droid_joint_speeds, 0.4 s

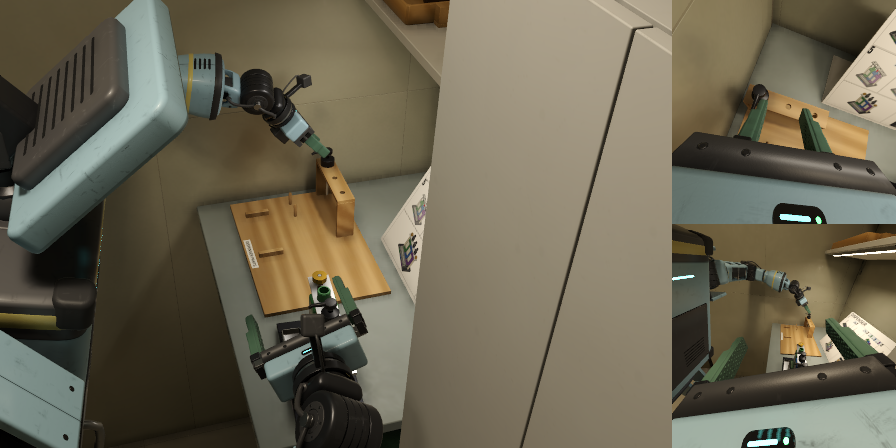R joints 50 36 -16 121 -62 66 -55, 370 -91 410, -8 99 -7, 94 10 34, 110. L joints 108 85 -106 87 -104 40 23, 514 639 197, 64 15 -76, 24 -97 0, 45. Torso joints 494. Base. Camera 282 -795 1081, 15 78 -60, 98 -17 2

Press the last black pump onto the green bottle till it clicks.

[0.00, 0.00, 0.00, 0.00, 0.00, 0.00, 0.00, 0.00, 0.08, -0.13, -0.23, -0.48, 0.52, -0.19, -0.53, 0.59, 0.000, 0.000, 0.000, 0.000]
